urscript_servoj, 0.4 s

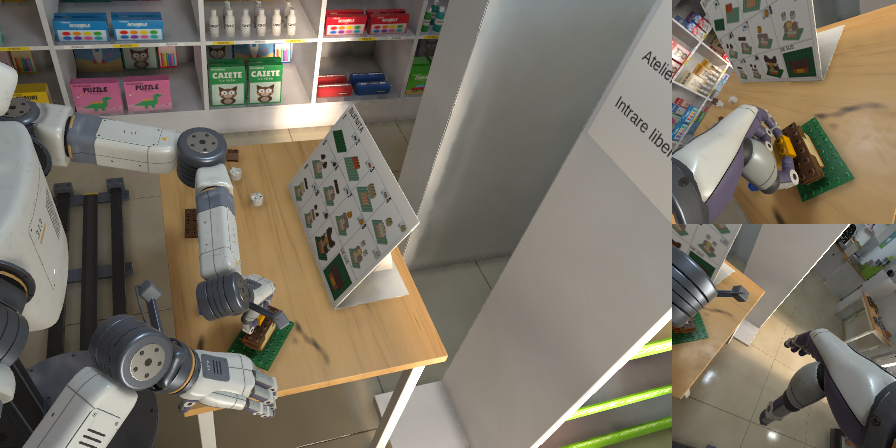R joints 117 93 -88 136 -95 84 -136, 390 -346 267, 0 0 -100, 100 0 0, 96, tips 15 -12 123, 21 106 124, 4 106 125, -13 107 122, -28 104 102. L joints 84 -9 -96 83 62 -115 141, 482 -93 76, 0 0 -100, -61 -79 0, 16, tips 17 -25 107, 17 -67 108, 7 -45 63, -10 -42 56, -22 -42 51. Torso joints 560. Base. Camera 364 -708 1035, 26 64 -72, 96 -25 12
servoj([2.0477, 1.6256, -1.5324, 2.3821, -1.6587, 1.4736, -2.3807]) # right
rq_move(0) # right
set_thumb([0.015, -0.012, 0.123]) # right
set_index([0.021, 0.106, 0.124]) # right
set_middle([0.004, 0.106, 0.125]) # right
set_ring([-0.013, 0.107, 0.122]) # right
set_little([-0.028, 0.104, 0.102]) # right
servoj([1.4662, -0.1573, -1.6711, 1.4491, 1.0887, -2.0016, 2.4651]) # left
rq_move(212) # left
set_thumb([0.017, -0.025, 0.107]) # left
set_index([0.017, -0.067, 0.108]) # left
set_middle([0.007, -0.045, 0.063]) # left
set_ring([-0.010, -0.042, 0.056]) # left
set_little([-0.022, -0.042, 0.051]) # left
set_torso([0.560])
set_base([0.000, 0.000, 0.0000])

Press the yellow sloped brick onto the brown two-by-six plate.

servoj([2.0451, 1.6277, -1.5351, 2.3850, -1.6622, 1.4700, -2.3796]) # right
servoj([1.4549, -0.1554, -1.6732, 1.4504, 1.0746, -1.9951, 2.4592]) # left
rq_move(252) # left
set_thumb([0.018, -0.038, 0.102]) # left
set_index([0.019, -0.054, 0.102]) # left
set_middle([0.007, -0.044, 0.063]) # left
set_ring([-0.011, -0.042, 0.056]) # left
set_little([-0.021, -0.042, 0.051]) # left
set_torso([0.561])
